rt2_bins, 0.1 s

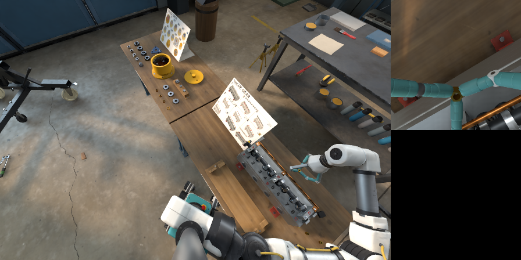R 487 -401 169, -5 4 -100, -100 6 5, 8, tips 0 -10 166, 10 5 166, -9 6 167. Base. Camera 96 18 1008, 39 21 -90, 46 -89 -1

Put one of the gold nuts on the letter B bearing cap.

0 124 132 132 128 125 166 255 128 128 128 128 128 128 128 128 128 128 128 128
